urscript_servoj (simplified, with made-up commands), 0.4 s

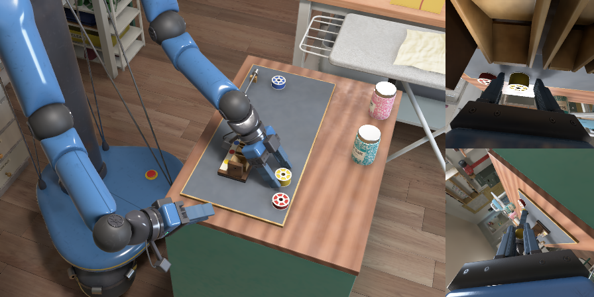R joints 26 16 73 69 -89 -156, 579 -229 117, 43 83 -36, -53 -9 -85, 20. L joints -24 19 70 -19 -56 33, 643 27 30, 61 2 -79, -4 100 0, 62. Torso joints 629. Base. Camera 974 -796 1069, -36 58 -73, 85 52 0
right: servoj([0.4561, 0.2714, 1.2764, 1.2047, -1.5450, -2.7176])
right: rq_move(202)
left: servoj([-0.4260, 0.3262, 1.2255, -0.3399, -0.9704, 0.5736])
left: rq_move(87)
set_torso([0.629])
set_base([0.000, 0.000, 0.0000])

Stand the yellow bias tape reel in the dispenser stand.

right: rq_move(254)
left: servoj([-0.4279, 0.3291, 1.2201, -0.3418, -0.9688, 0.5768])
left: rq_move(146)
set_base([0.000, 0.000, -0.0001])
